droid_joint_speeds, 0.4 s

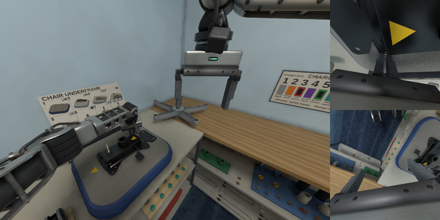R joints 134 25 -103 90 -50 98 -117, 394 -84 432, 0 0 -100, 0 100 0, 110. L joints 76 16 -78 40 -121 73 -127, 669 224 109, 31 17 -94, -45 90 1, 8. Torso joints 384. Base. Head 2 27. Camera 131 3 547, 89 3 -46, 3 -100 0

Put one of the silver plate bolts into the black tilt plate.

[0.00, 0.00, 0.00, 0.00, 0.00, 0.00, 0.00, 0.00, 0.00, 0.01, 0.00, 0.02, 0.00, 0.01, 0.01, 0.83, 0.000, 0.000, 0.000, 0.000, 0.00, 0.00]
